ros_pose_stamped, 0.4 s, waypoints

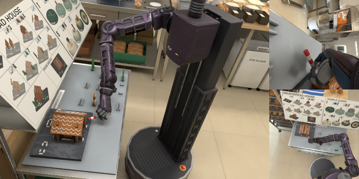R 524 47 42, 62 5 -79, -9 100 0, 3, tips 15 27 90, 15 47 92, 5 37 54, -9 35 48, -18 35 43. Base. Camera 789 755 855, -41 -66 -63, -89 45 11
pose: {position: {x: 0.5242, y: 0.0468, z: 0.0423}, orientation: {x: -0.043, y: 0.944, z: 0.013, w: 0.327}}
gripper: {position: 0.0029}
thumb: {thumb_x: 0.0145, thumb_y: 0.0268, thumb_z: 0.0900}
index: {index_x: 0.0154, index_y: 0.0472, index_z: 0.0916}
middle: {middle_x: 0.0054, middle_y: 0.0373, middle_z: 0.0543}
ring: {ring_x: -0.0088, ring_y: 0.0352, ring_z: 0.0483}
little: {little_x: -0.0181, little_y: 0.0348, little_z: 0.0435}
base: {forward: 0.0000, left: 0.0000, turn_left: 0.000}

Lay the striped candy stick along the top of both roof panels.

pose: {position: {x: 0.5366, y: 0.0753, z: 0.1253}, orientation: {x: 0.055, y: 0.953, z: -0.037, w: 0.296}}
gripper: {position: 0.0006}
thumb: {thumb_x: 0.0155, thumb_y: 0.0307, thumb_z: 0.0881}
index: {index_x: 0.0164, index_y: 0.0437, index_z: 0.0894}
ring: {ring_x: -0.0089, ring_y: 0.0353, ring_z: 0.0482}
little: {little_x: -0.0178, little_y: 0.0348, little_z: 0.0433}
base: {forward: 0.0001, left: 0.0001, turn_left: 0.000}
